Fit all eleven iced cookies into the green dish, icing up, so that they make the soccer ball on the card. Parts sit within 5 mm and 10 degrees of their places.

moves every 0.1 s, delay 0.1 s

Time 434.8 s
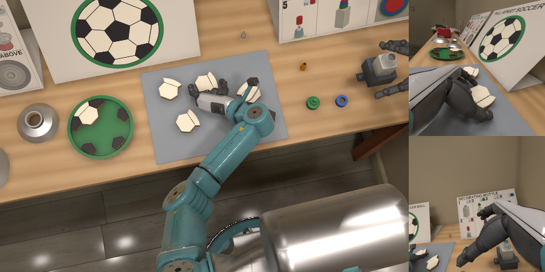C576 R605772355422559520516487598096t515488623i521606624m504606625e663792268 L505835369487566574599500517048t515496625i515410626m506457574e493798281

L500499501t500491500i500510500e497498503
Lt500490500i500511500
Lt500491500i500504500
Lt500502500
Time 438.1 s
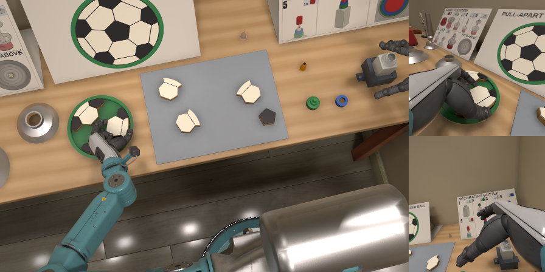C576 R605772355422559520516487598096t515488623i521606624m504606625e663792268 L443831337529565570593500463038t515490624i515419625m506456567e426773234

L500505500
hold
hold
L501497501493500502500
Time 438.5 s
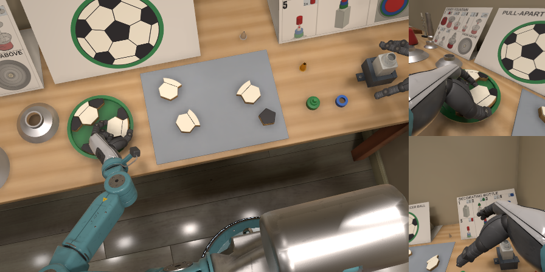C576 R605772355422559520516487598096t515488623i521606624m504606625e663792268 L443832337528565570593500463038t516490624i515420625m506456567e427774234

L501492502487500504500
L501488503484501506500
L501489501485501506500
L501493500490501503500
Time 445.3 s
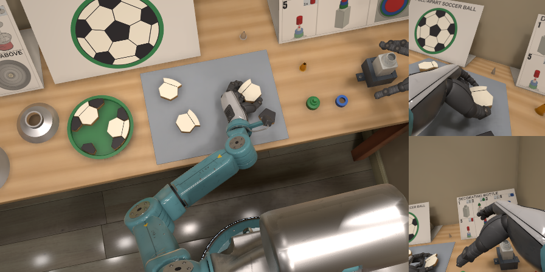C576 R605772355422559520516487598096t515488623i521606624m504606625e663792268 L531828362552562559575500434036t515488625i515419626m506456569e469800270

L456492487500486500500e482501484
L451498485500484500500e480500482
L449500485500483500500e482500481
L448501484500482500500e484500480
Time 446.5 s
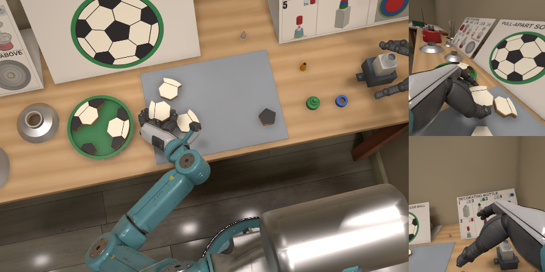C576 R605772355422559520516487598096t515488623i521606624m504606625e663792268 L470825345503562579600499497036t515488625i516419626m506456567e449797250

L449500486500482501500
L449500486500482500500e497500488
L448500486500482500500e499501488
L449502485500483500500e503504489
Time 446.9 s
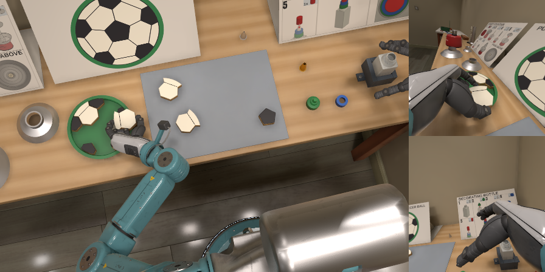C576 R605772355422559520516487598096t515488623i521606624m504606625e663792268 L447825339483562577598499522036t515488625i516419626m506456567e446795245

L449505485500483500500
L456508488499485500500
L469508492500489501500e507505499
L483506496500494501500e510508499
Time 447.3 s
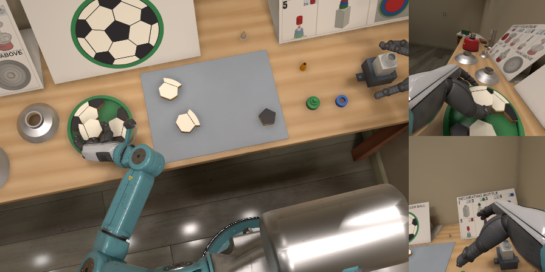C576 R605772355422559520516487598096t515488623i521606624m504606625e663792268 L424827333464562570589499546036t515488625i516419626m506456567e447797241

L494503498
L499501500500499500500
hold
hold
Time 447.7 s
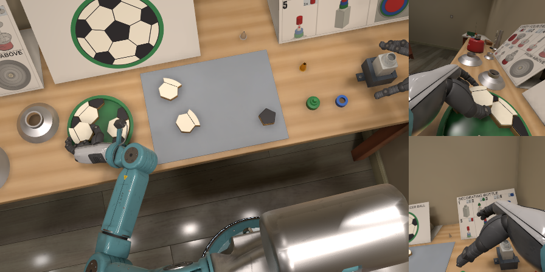C576 R605772355422559520516487598096t515488623i521606624m504606625e663792268 L421829332461562568587500549036t515488625i516419626m506456567e448798241

hold
L501501499
L502503498501500500500
L502504498
L501504499
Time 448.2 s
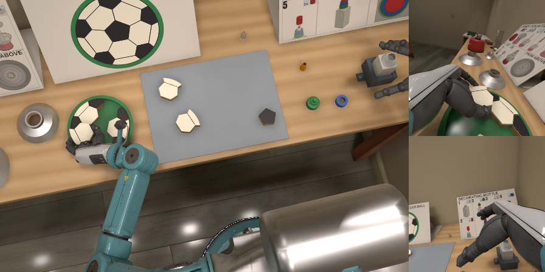C576 R605772355422559520516487598096t515488623i521606624m504606625e663792268 L422830331461561569587499550036t515488625i516419626m506456567e449798241

L500505500
L500505500
L500505500
L500505500
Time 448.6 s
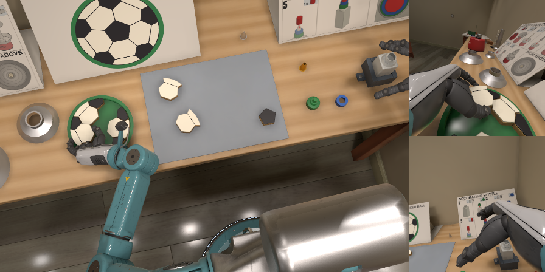C576 R605772355422559520516487598096t515488623i521606624m504606625e663792268 L422832331461561569587499549036t515488625i516419626m506456567e449799241

hold
L500501500
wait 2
Lt501497500i500503500
L500499500t500501500i500501500
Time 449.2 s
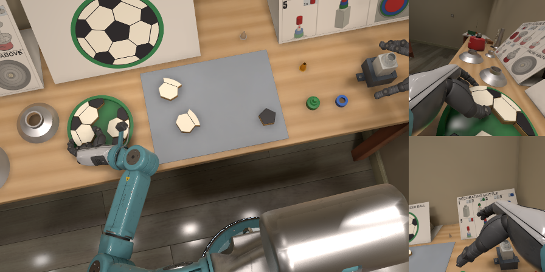C576 R605772355422559520516487598096t515488623i521606624m504606625e663792268 L422833331461561569587499550036t516488625i516419626m506456567e450799241

L500498500i500499500
L500497500t500502500i500498500
L500490500t500502500i500497500
L502483500t500503500i500497500
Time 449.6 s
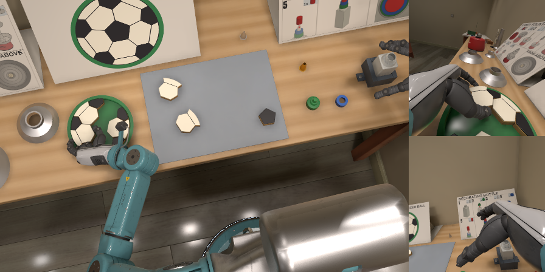C576 R605772355422559520516487598096t515488623i521606624m504606625e663792268 L422831331461561569587499549038t516490625i515417626m506456567e450799241

L514485502500501500500t500505500i500494500m500500503
L528491504m500500505
L543497507500501500500m500500505e528517509
L552499508500502500500t500502500m500500504e544523509
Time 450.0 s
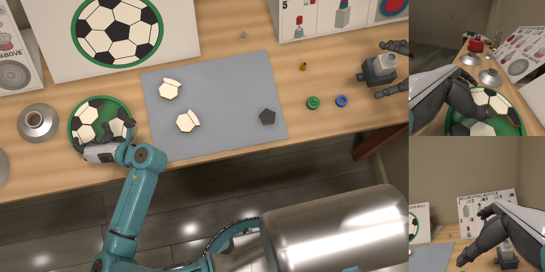C576 R605772355422559520516487598096t515488623i521606624m504606625e663792268 L432826333462561569588499548046t516495625i515411626m506457572e455802243

L557500508500502500500e552524508
L557500508500502501500e542516512
L557500508500502501500e532508516
L556500509500502500500e530505517
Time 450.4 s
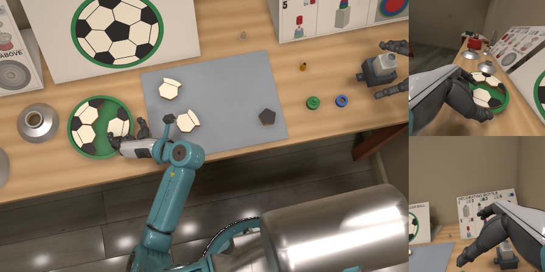C576 R605772355422559520516487598096t515488623i521606624m504606625e663792268 L457826336464561570589500546047t515496625i515411626m506457574e472809248

L557500508500502500500e533504517
L557501508500502500500e534503517
L557503508500502500500e535501516
L554505508500502500500e535499515
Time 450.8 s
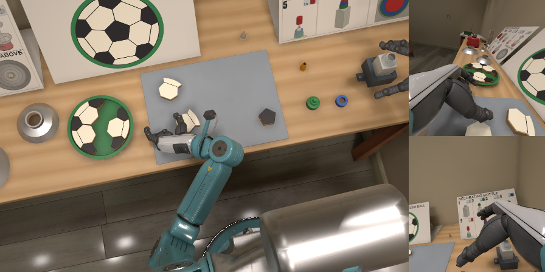C576 R605772355422559520516487598096t515488623i521606624m504606625e663792268 L481827339466561571590500543047t515496625i515411626m506457574e487810254

L541506506e527498511
L526506504
L512505502
L504502500
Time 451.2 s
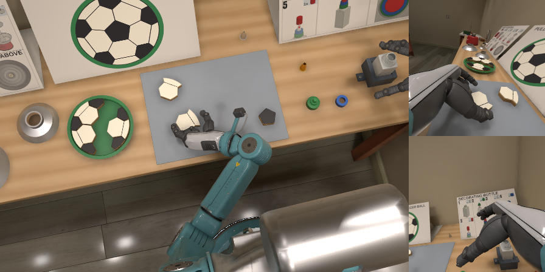C576 R605772355422559520516487598096t515488623i521606624m504606625e663792268 L493829341466561571591500543047t515496625i515411626m506457574e495810258

hold
L500500500
L500500500500501500500
hold
hold
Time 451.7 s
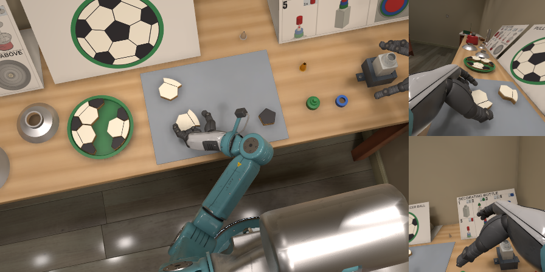C576 R605772355422559520516487598096t515488623i521606624m504606625e663792268 L494829341467561572591500542047t515496625i515411626m506457574e495810257

L496506501
L493511502
L495514501
L498514500
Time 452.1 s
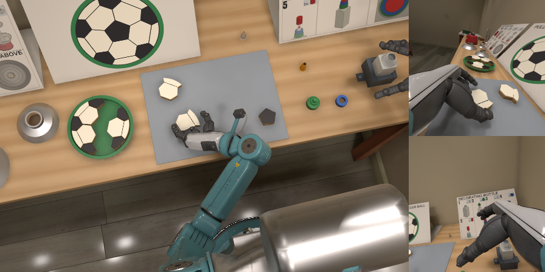C576 R605772355422559520516487598096t515488623i521606624m504606625e663792268 L492831341467561572591500542047t515496625i515411626m506457574e495810257

L500509500
hold
hold
hold
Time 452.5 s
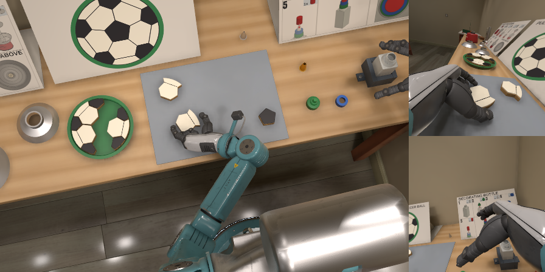C576 R605772355422559520516487598096t515488623i521606624m504606625e663792268 L492835341467561572591500542047t515496625i515411626m506457574e495810256

L500500499t500496500i500504500
Lt500491500i500509500
Lt500490500i500510500
L501500500t499500500i500499500
Lt500498500i500503500m500500499
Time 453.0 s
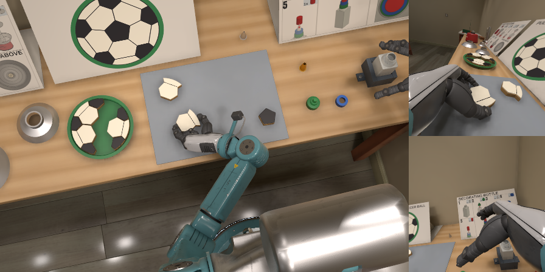C576 R605772355422559520516487598096t515488623i521606624m504606625e663792268 L492835341467561572591500542037t515489625i515418626m506457574e495810256

Lt500497500m500500497
L500495500
L500485500t500495499i500505499m500500497
L497478499500502500500m500500497
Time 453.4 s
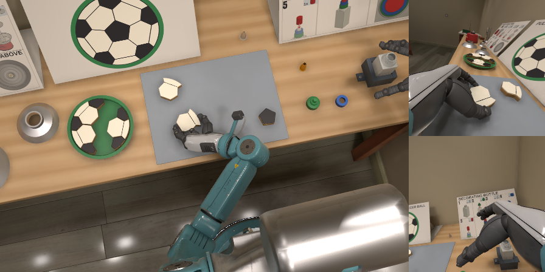C576 R605772355422559520516487598096t515488623i521606624m504606625e663792268 L492832341467561572591500542037t515489625i515419626m506456571e495810256

L491477498500507500500i500505499m500500497
L485483496500512500500t500495500m500500497e470502487
L481492495500516500500
L479499494500518500500
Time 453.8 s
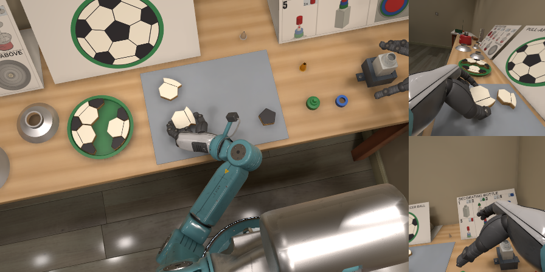C576 R605772355422559520516487598096t515488623i521606624m504606625e663792268 L488825340476561575595500530036t515489624i515419625m506456568e488811254

L478500494500519500500
L478500495500519500500
L478500495500519500500e452486475
L478500494500519500500e451481476
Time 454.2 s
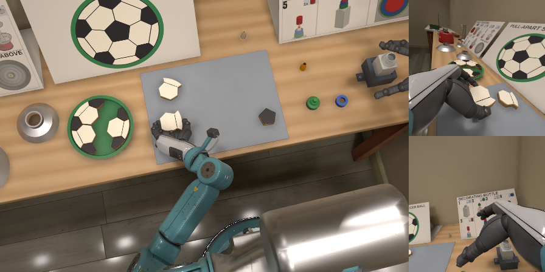C576 R605772355422559520516487598096t515488623i521606624m504606625e663792268 L479825338501562579600500499036t515489624i515419625m506456567e465807240

L477499495500519500500e452476476
L478500495500519500500e454472478
L478500495501519500500e456467480
L478500495500519500500e458463482
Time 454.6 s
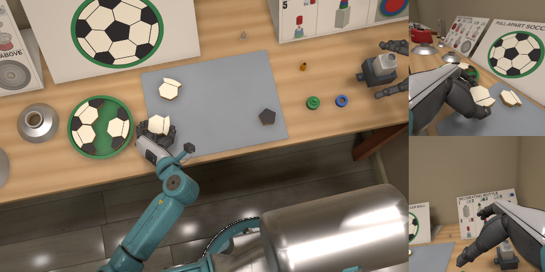C576 R605772355422559520516487598096t515488623i521606624m504606625e663792268 L471825336520562576597500475036t515489624i515419625m506456567e450799233

L478499495500518500500e462460485
L478499496500519500500
L478500496500519500500
L478500496500519500500
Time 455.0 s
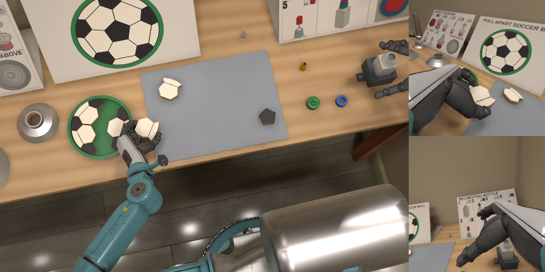C576 R605772355422559520516487598096t515488623i521606624m504606625e663792268 L462825334542562567584500446036t515489624i515419625m506456567e431779226

L478500496500519500500
L478500496500519500500
L479500496500519499500
L479499497500519499500
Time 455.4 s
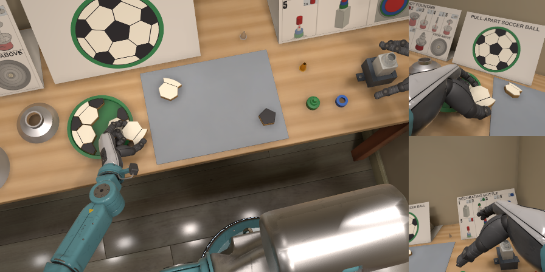C576 R605772355422559520516487598096t515488623i521606624m504606625e663792268 L454825332557562555569500428036t515489624i515419625m506456567e425769225

L479499497500519500500
L479499497500519500500
L479500497500519500500
L479500497500519500500
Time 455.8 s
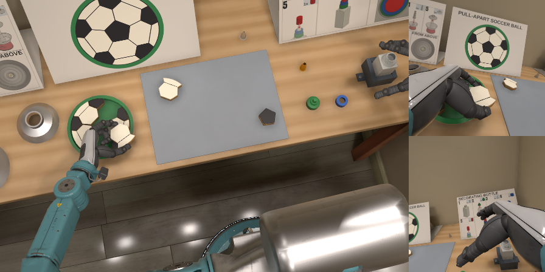C576 R605772355422559520516487598096t515488623i521606624m504606625e663792268 L445825330571561535544500410036t515489624i515419625m506456567e421759231

L480500496500519500500
L480502496500519500500e504514518
L480505497500519500500
L484508497500516500500
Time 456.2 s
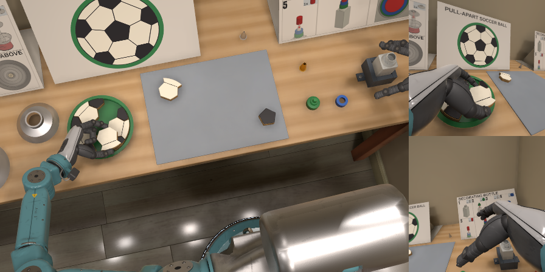C576 R605772355422559520516487598096t515488623i521606624m504606625e663792268 L437826328577561517521501402036t515489624i515419625m506456567e422762236

L489508498500512500500
L494507498499507500500
hold
hold
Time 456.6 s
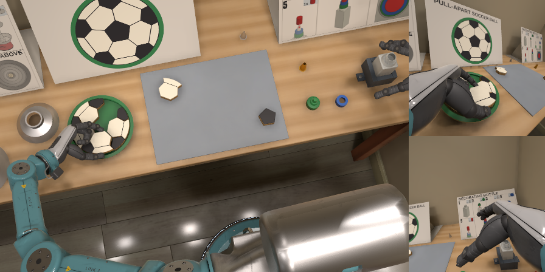C576 R605772355422559520516487598096t515488623i521606624m504606625e663792268 L433829327579561504506500400036t515489624i515419625m506456567e425768246

hold
hold
L500502501
L501503501500501499500
L501504501500502498500
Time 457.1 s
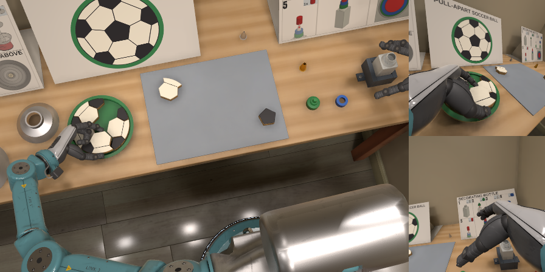C576 R605772355422559520516487598096t515488623i521606624m504606625e663792268 L433829327579561504506500400036t515489624i515419625m506456567e425768246

L500505501
L500505501
L500505500
L499505500
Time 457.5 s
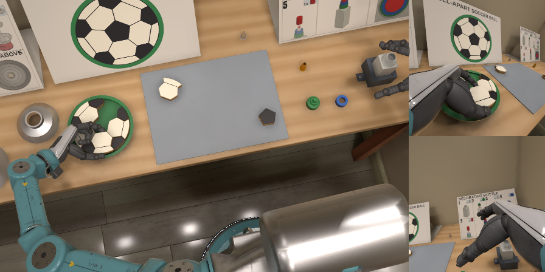C576 R605772355422559520516487598096t515488623i521606624m504606625e663792268 L433831327580560503504500400036t515489624i515419625m506456567e426770248

L500505500
L500504500
hold
hold
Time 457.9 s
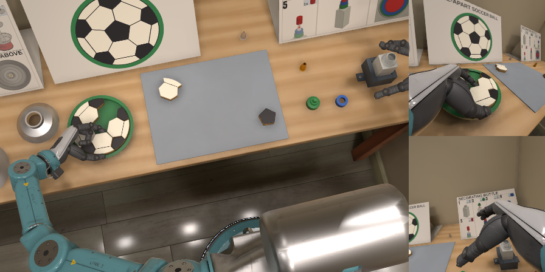C576 R605772355422559520516487598096t515488623i521606624m504606625e663792268 L433833327580560503504500400036t515489624i515419625m506456567e427771249

hold
L500500500t499497500i500503500
L500499500t499500500i500501500
Lt500501500i500499500
L500497500t500502500i500498500
L500489500t500502500i500497500
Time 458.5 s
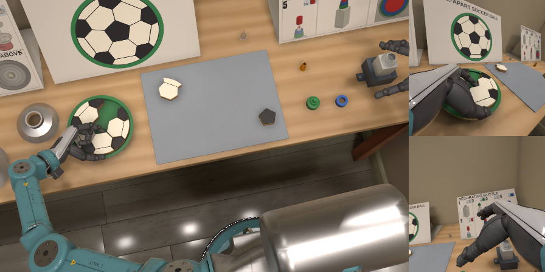C576 R605772355422559520516487598096t515488623i521606624m504606625e663792268 L433833327580560503504500400038t515490624i515418625m506456567e427771249

L502482501t500503500i500497500
L509484508500503504500t500505500i500494500m500500503
L518489516500506508500m500500505
L528494524500509511500m500500506
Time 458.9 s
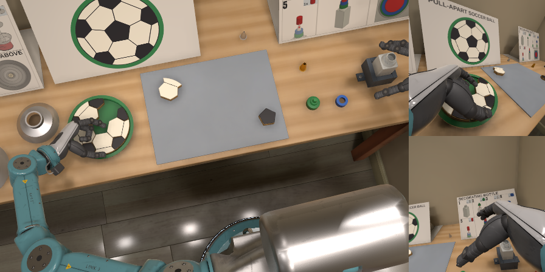C576 R605772354422559520516487598096t515488623i521606624m504606625e663792268 L436827329577563501501500400044t515494625i515413625m506457568e425768247

L534497529501512513500
L536498531502513515500
L537498532502513516500m500500501
L537498531503512515500m500500501
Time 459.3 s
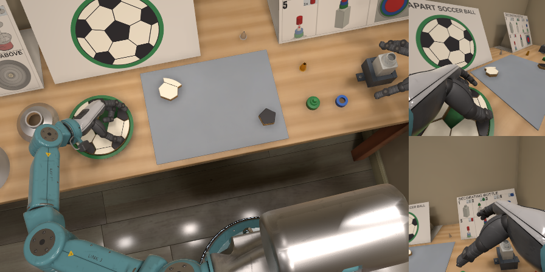C576 R605772355422559520516487598096t515488623i521606624m504606625e663792268 L449826341563577490484500401047t515496625i515411625m506457573e426766255

L537498531504512515500
L537499531504512515500
L537499531505512515500
L537501530505513514500
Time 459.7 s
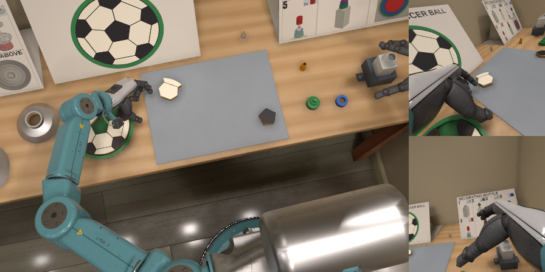C576 R605772355422559520516487598096t515488623i521606624m504606625e663792268 L464826353542589485467500406047t515496624i515411625m506457574e431764268

L535503528506512513500
L527505522505509510500
L517505514504506507500
L508503506
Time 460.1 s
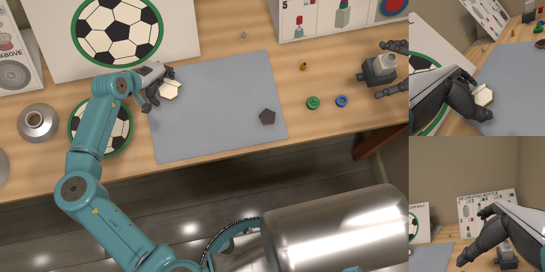C576 R605772355422559520516487598096t515488623i521606624m504606625e663792268 L477828364525596486453500412047t515496624i515411625m506457574e440764281

hold
hold
L501506503
L502512506
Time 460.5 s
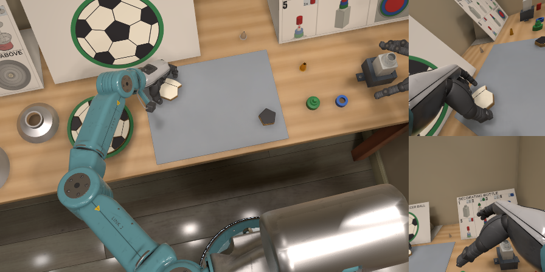C576 R605772355422559520516487598096t515488623i521606624m504606625e663792268 L478828365523597487451500413047t515496624i515411625m506457574e441764283

L502515505
L501514502
L500509500
hold
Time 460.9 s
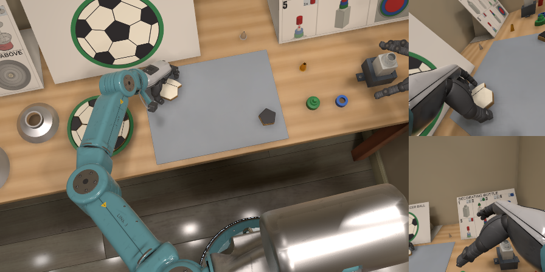C576 R605772355422559520516487598096t515488623i521606624m504606625e663792268 L478834366523597487451500413047t515496624i515411625m506457574e445767285

hold
hold
Lt500495500i500507500
L499500500t500490500i500511500
Lt500489500i500506500
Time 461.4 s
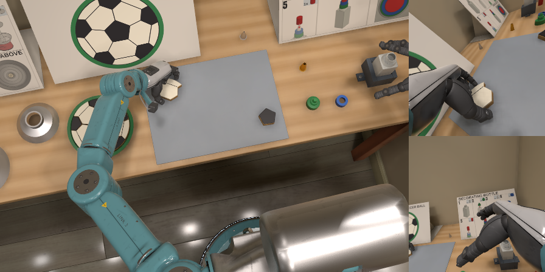C576 R605772355422559520516487598096t515488623i521606624m504606625e663792268 L478835366523597487451500413043t515494625i515415625m506457574e445767285

Lt500497500i500505500
Li501503500
Lt500498500i501507500m500500497
L500494500
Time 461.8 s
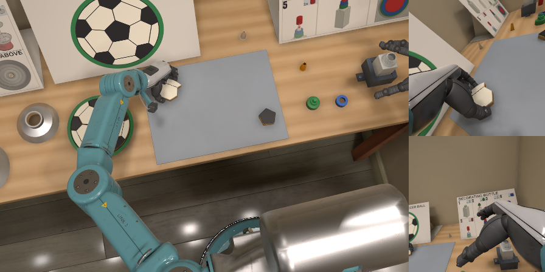C576 R605772355422559520516487598096t515488623i521606624m504606625e663792268 L478835366523597487451500413037t515490625i515419625m506457574e445767285

L500485500t500495500m500500497
L493478497t501494500m500500497
L482477493500501500500m500500497
L469483488m500500497
